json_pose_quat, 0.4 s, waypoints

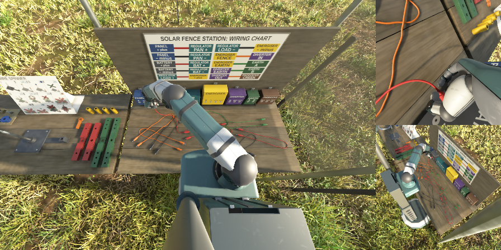R 570 429 69, 29 -42 -86, -1 90 -45, 8, tips 20 31 106, 18 64 108, 6 44 67. Base. Head 0 64. Camera 2 174 899, 44 0 -90, 0 -100 0
{"arm": {"position": [0.570, 0.429, 0.069], "rotation": [0.140, -0.036, 0.963, -0.226], "gripper": 0.008, "thumb": [0.020, 0.031, 0.106], "index": [0.018, 0.064, 0.108], "middle": [0.006, 0.044, 0.067]}, "base": [0.000, 0.000, 0.000], "head": [0.001, 1.116]}

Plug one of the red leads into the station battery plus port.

{"arm": {"position": [0.569, 0.429, 0.069], "rotation": [0.136, -0.038, 0.963, -0.229], "gripper": 0.004, "thumb": [0.018, 0.035, 0.107], "index": [0.018, 0.059, 0.108], "middle": [0.006, 0.044, 0.073]}, "base": [0.000, 0.000, -0.001]}
